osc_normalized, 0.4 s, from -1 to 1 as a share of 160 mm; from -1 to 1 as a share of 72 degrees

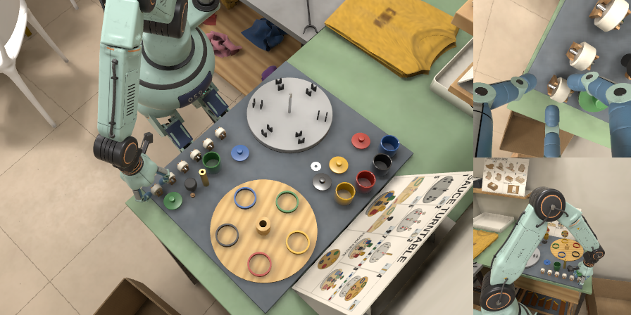R 237 -336 50, 0 11 -99, 100 -1 0, 39, tips 0 -28 147, 24 14 146, -24 14 146. Base. Camera 797 -463 1171, -36 27 -89, 71 70 -7

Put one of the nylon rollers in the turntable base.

[0.003, 0.000, -0.083, 0.000, 0.000, 0.000, 0.44, 0.000, 0.000, 0.000, 0.000, 0.000, 0.000, 0.000, 0.000, 0.000, 0.000, 0.000, 0.000]
